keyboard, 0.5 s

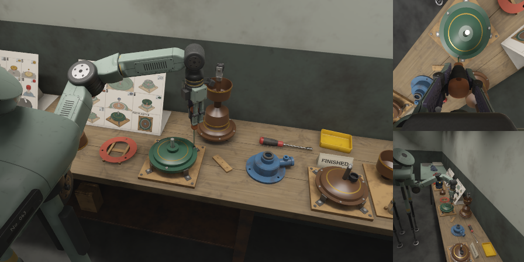R -3 709 913, 0 100 0, -56 0 83, 31. Base. Camera 934, 0 65 76, 100 -1 0

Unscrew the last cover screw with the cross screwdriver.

> a2 s1 q60 x9
